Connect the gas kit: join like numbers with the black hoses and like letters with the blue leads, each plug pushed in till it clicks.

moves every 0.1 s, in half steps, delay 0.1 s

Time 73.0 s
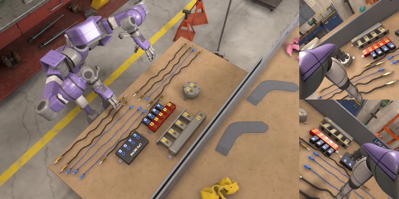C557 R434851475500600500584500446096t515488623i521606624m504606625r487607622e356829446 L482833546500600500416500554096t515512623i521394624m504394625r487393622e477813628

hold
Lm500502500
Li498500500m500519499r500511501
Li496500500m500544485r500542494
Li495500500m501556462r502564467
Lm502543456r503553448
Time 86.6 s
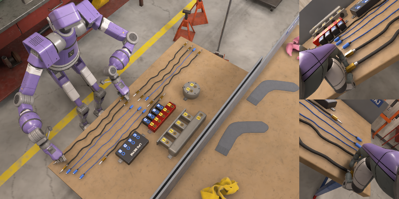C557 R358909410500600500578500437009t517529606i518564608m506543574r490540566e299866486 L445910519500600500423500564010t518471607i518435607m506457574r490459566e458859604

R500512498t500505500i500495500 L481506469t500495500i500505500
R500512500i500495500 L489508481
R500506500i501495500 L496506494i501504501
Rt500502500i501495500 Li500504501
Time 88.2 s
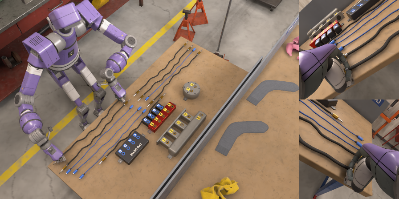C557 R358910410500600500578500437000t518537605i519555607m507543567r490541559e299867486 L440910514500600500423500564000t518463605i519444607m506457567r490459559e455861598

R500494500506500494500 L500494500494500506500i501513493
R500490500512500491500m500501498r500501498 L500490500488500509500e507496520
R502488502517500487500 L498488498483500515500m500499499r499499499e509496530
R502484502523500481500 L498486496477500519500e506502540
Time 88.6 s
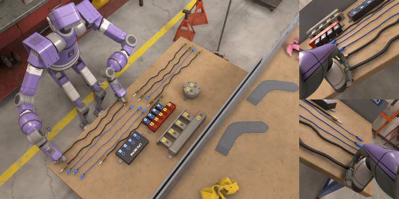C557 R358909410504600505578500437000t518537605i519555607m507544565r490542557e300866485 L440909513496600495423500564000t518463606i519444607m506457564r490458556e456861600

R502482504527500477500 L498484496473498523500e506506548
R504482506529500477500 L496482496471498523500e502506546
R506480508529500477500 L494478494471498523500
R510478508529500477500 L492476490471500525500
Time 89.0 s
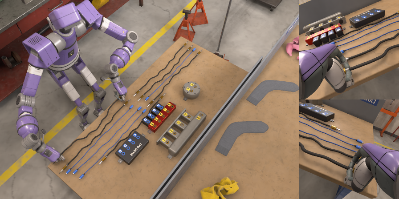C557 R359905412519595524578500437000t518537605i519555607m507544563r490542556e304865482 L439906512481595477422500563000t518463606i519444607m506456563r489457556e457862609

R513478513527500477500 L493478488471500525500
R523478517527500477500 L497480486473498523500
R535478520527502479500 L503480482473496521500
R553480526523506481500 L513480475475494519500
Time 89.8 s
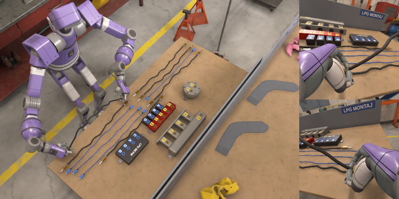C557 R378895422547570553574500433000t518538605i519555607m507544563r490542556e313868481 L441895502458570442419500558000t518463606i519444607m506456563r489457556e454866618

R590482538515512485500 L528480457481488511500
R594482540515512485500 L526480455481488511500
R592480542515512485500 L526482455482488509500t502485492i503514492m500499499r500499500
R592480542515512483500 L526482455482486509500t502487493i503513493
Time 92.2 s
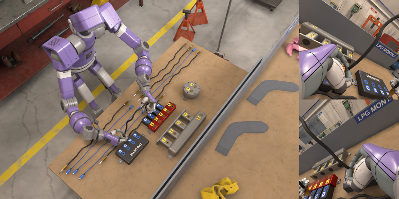C557 R461884438574539555560500420000t518538605i519555607m507544563r490542556e367883489 L489884473463539416408500540000t518463606i519444607m506455562r489457556e480875598

B538522500
B528516500
B516509500
hold
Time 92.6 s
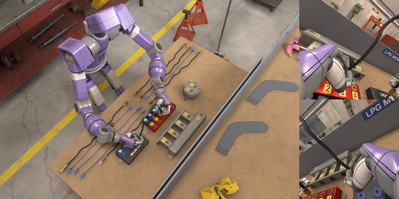C557 R481884435574539555560501420000t518538605i519555607m507544563r490542556e387883486 L509885470463539416408500540000t518463606i519444607m506455562r489457556e500875595

hold
hold
hold
hold
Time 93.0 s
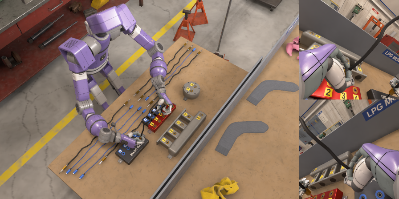C557 R481884434574539555560500420000t518538605i519555607m507544563r490542556e388883486 L510884470463539416408500540000t518463606i519444607m506455562r489457556e501875595

hold
hold
hold
hold
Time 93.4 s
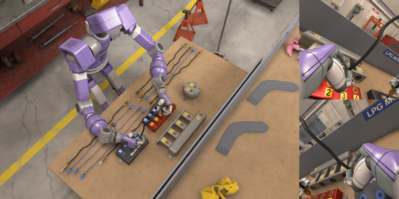C557 R482884434574539555560500420000t518538605i519555607m507544563r490542556e389883486 L510884470463539416408500540000t518463606i519444607m506455562r489457556e501875595

hold
hold
hold
hold
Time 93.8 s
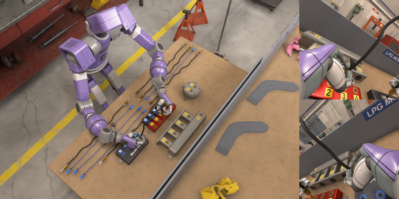C557 R482884434574539555560501420000t518538605i519555607m507544563r490542556e389883486 L510884470463539416408500540000t518463606i519444607m506455562r489457556e501875595

hold
L500506498502498504500
L500512496504498508500
L502514498504498506500
L502512500
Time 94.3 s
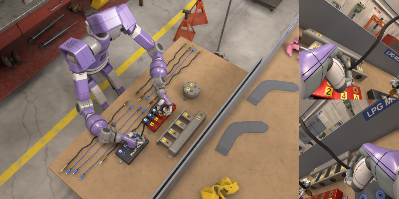C557 R482884434574539555560500420000t518538605i519555607m507544563r490542556e389883486 L510886469463539416408497539000t518463606i519444607m506455562r489457556e501875594

L500510500
L500508500
hold
hold
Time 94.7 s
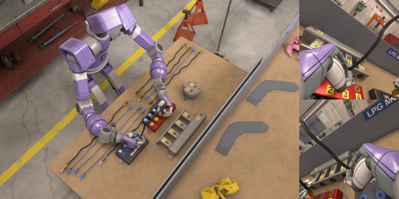C557 R482884434574539555560501420000t518538605i519555607m507544563r490542556e389883486 L510888469463539416408496539000t518463606i519444607m506455562r489457556e500876594

hold
L502500508
L505498516
L509500522
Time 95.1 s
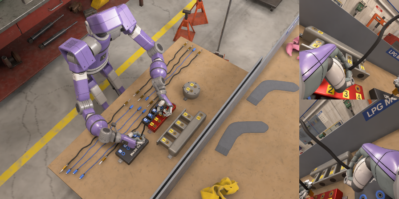C557 R482884434574539555560501420000t518538605i519555607m507544563r490542556e389883486 L511888470463539416408496539000t518463606i519444607m506455562r489457556e500876594

L511502521
L506506510
R502500500 L502510502
R510498502 L498514500t502485491i503514491
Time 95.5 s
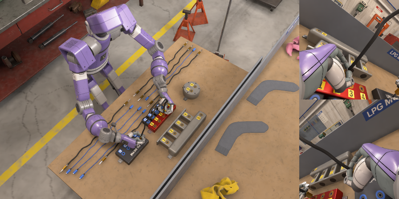C557 R482884434574539555560500420000t518538605i519555607m507544563r490542556e389883486 L512888473463539416408496539000t518463606i519444607m506455562r489457556e501875598

R522496505 L500520500t503482489i504517489
R540492510 L500532500t503480487i504519487
R555490514 L500542502t503477485i505521486
R569488519498502500500 L500544502t503475482i505523483
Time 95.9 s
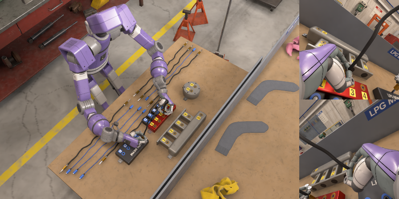C557 R486883436574539555560501420000t518538605i519555607m507544563r490542556e392883485 L512891473463539416408497539000t518463605i519445607m506455562r489457556e500877598

R581488524 L502552504t504473480i506525481
R587490522 L502552504t504473481
R585490520
R587496520 L504518504
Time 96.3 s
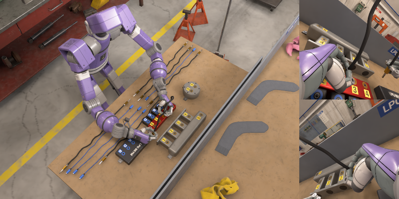C557 R502880440574539555559500419000t518538605i519555607m507544563r490542556e402881486 L512894473463538415408497539000t518463604i519445606m506455562r489457556e498878597

R589500522 L504506504e510492504
R589502524e556476500 L504504502
R583502524e548470494
R573504519e540468490
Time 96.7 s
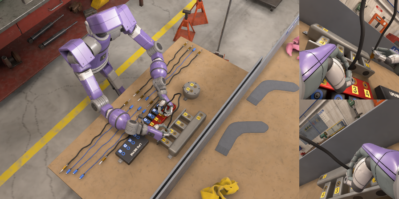C557 R521880445574539555559500420000t518538605i519555607m507544563r490542556e415877486 L512893473463539416408496539000t518463605i519444607m506455562r489457556e499877598

R563506517e538468494
R544508510e530478501
R530506507e524486503
R516504505
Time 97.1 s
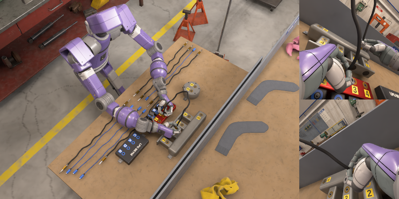C557 R535881449574539555559500420000t518538605i519555607m507544563r490542556e424870485 L512893473463539416408496539000t518463605i519444607m506455562r489457556e499877598

hold
hold
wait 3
Lt503476483i505522483m500501501r500501501
L502504502t502488493i502510493m500501505r501502504
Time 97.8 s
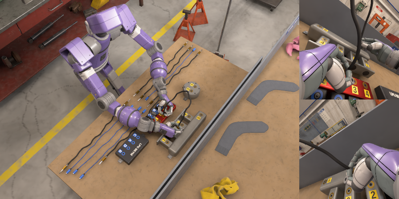C557 R537881450574539554559500419000t518538605i519555607m507544563r490542556e425870486 L512893473463539416408496539000t518463605i519444607m506455562r489457556e499877598

L502504502500500498500t500504501i499494500m500501508r501503508
Lt499511502i498488501m500499508r500501507
L502500502498500496500t498513502i496486501m500500506r500501506
L504498504498500496500t498512502i497490501m500501505r500501503
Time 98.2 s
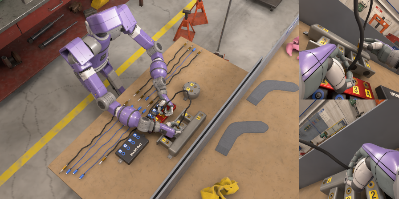C557 R537881450574539554559500419000t518538605i519555607m507544563r490542556e425870486 L512894473463539416408497539008t518469606i518437607m506455571r490459563e499877598

L509492514t500504500i499497500r500501503
L517486527498498498500t500499499r500500501
R500500500 L530480539t501492497i501506498m500500499r500499499
L542476550500496500500t500498499i500502500m500499500r500499500
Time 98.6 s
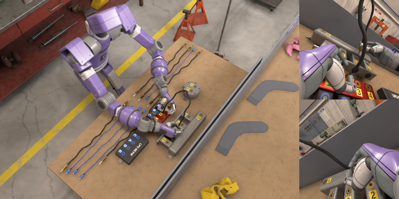C557 R537881450574539554559500419000t518538605i519555607m507544563r490542556e425870486 L515892478465539415408500538016t517475607i517431608m506457574r490460566e500877601

L556470554500496500500t501494498i501506498m500500499r500500499
L561468559500496500500t501488495i502512495m500500497r500500497e536458554
L564468557500494500500t500501500i500502500m499500500r500501500e534456552
L558472551500494500500t499505502i499495502m500500501r500500501
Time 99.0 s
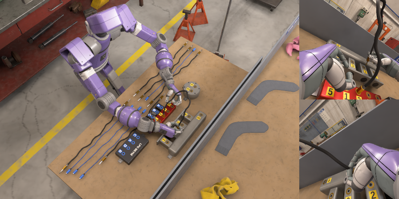C557 R537881450574539554559500419000t518538605i519555607m507544563r490542556e425870486 L527885490468539414406500535002t518465603i519441604m506457572r490459564e506871612

L542480536
R500498500 L527486521500498500500t500504502
L514496511
L504500504
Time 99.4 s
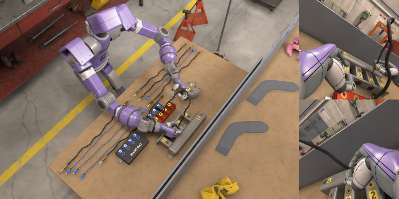C557 R537881450574539554559500419000t518538605i519555607m507544563r490542556e425870486 L536881497470539413405500532013t517473606i517433607m506457574r490460566e510864619

hold
L500500500
R500502500
R498514502504502502500
R498526502508504504500
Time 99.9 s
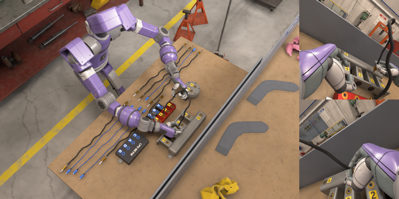C557 R537881450574539554559500419000t518538605i519555607m507544563r490542556e425870486 L536881497470539413405500532013t517473607i517433607m506457574r490460566e510864620

R498526502
R498518500
R498512500
R500508500
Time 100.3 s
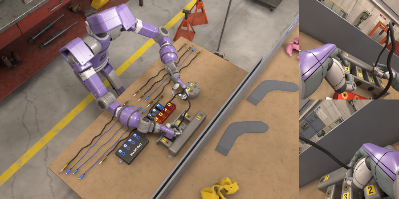C557 R536886450574539554558504418000t518538605i519555607m507544563r490542556e425871486 L536881497470539413405500532013t517473607i517433607m506457574r490460566e510864620

hold
hold
hold
hold
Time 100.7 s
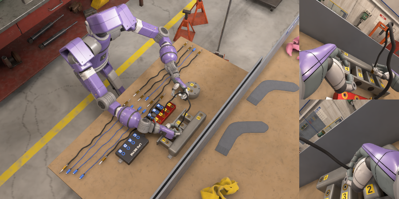C557 R536887450574539554558504418000t518538605i519555607m507544563r490542556e425871487 L536881497470539413405500532013t517473607i517433607m506457574r490460566e510864620

hold
R490500494
R483500487
R477500483
R477504485
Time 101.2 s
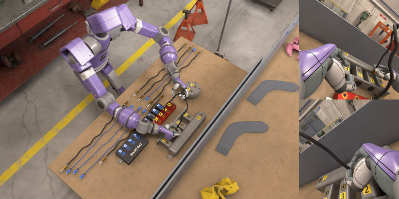C557 R534886448575539554558504418000t518538605i519555607m507544563r490542556e424871486 L536881497470539413405500532013t517473607i517433607m506457574r490460566e510864620

R486506491
R496512498
R502516500
R502522500500500502500
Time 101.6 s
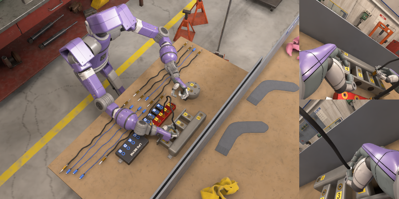C557 R532887447575538554558503418000t518538605i519555607m507544563r490542556e422872485 L536881497470539413405500532013t517473607i517433607m506457574r490460566e510864620

R500528500
R498528500
R496536504
R492544504
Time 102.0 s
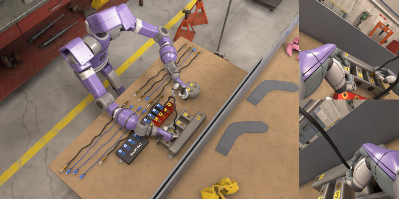C557 R532889447575538554558503418000t519538604i519555606m507544563r490542556e423872486 L535881497470539413405500532013t517473607i517433607m506457574r490460566e510864620

R490552504
R490546504m500501499r500501500
R488544503
R490542504
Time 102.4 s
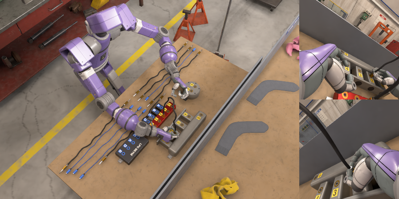C557 R532892447575538554558501418000t519538604i519556606m507545563r490543556e423872487 L536881497470539413405500532013t517473607i517433607m506457574r490460566e510864620

R494526500
R498510496
R498506496
hold
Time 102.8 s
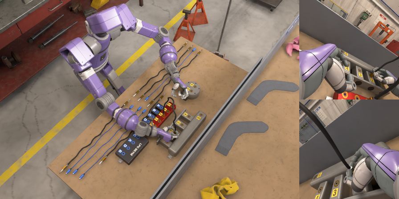C557 R532892447574539554558503419000t519538604i519555606m507545562r490543556e423872486 L535881497470539413405500532013t517473607i517433607m506457574r490460566e510864620

hold
hold
Lt500501500i500499501
R498506498500500500500t502518489i504482489m500499503r500499502 L500500498
Rt499502498i500499498m500499506r500497506 Li500499500
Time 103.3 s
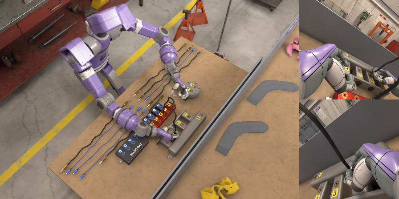C557 R532892447574539554558503418000t519538604i519555606m507545562r490543556e423872486 L536881497470539413405500532014t517473607i517432608m506457574r490460566e510864620

R498506498498500498500t498490502i498511501m500497509r500498506 L500500500
R496506498t499488503i498514502m500499505r500497507 L500500502
R492502494496500498500t499487504i498514502m500500504r500499506 L504498508
R486496491496500500500t500494501i499506501m500500504 L507492520502500500500
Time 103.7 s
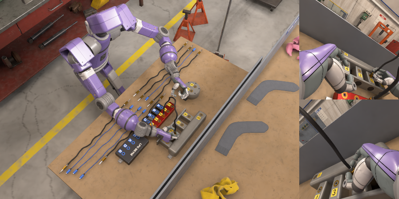C557 R532892447575539554558501419011t517529607i517566608m507542569r490540563e423872487 L535881497470539413405500532015t517474607i517432608m506457574r490460566e510864620

R478490491496498502500t500500499i500499500m500501505 L513488535504500498500
R472484501494496508500m499501505 L518484555512502497500t500499500i500501500
R469484513491494512500m500501502 L521482575518504495500
R471486525489492516500 L524480587524506491500
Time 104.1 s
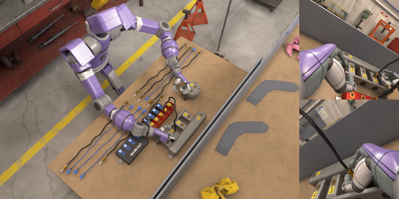C557 R526890446572544553559500420014t517526606i517568608m506543575r490540566e419874485 L539878507471545416406500533014t517474607i517432608m506457574r490460566e512858627

R473490533485490519500m500500499 L524480595530506489500
R474490537483490521500 L524480599531506487500e501408568
R474490539485492519500 L520482599531506487500
R474490541485492519500 L520480599530506489500
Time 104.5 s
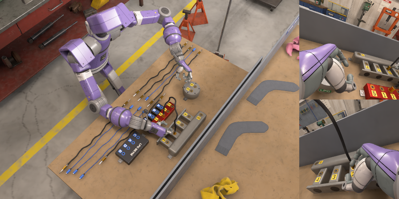C557 R520888453561560552564500424014t517527606i517567608m506543574r490540566e412876483 L544875528472564428407501536013t518473607i517433608m506457574r490460566e514839642

R474488541483490519500 L520482599530508489500
R474492541483492519500 L520482599529508487500
R474494541483492517500 L518484595529506487500
R474492541483492517500 L518486597529506487500
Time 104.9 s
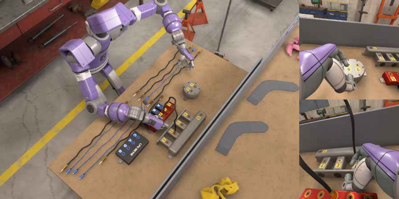C557 R514887462550574546568500427014t517527606i517567608m506543574r490540566e407877482 L548871550476580445409500541013t518473607i517433608m506457574r490460566e508827654

R476492543483492519500 L520488599527506487500
R476494545483494519500 L520494599525508489500
R476494547483494517500 L522498599525508489500
R476496549483494517500 L524502597525506489500
